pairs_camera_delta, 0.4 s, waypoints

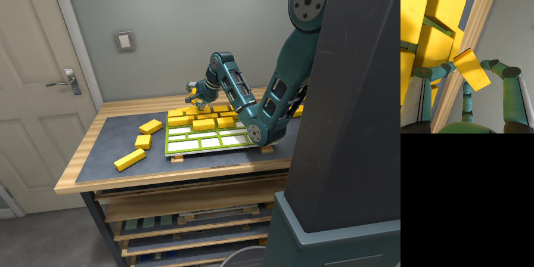R -10 -162 947, -34 1 94, 3 -100 2, 52, tips 0 -34 153, 33 19 153, -27 16 152. Base. Camera 1404, -5 -83 -55

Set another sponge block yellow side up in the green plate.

position x=-40 y=+57 z=-82 rotation rx=-22.8 ry=+1.5 rz=+36.8 grip=-14 thumb thumb_x=+0 thumb_y=+5 thumb_z=-2 index index_x=-12 index_y=-6 index_z=-3 middle middle_x=+3 middle_y=-2 middle_z=-1 | base forward=+0 left=+0 turn_left=-0.1
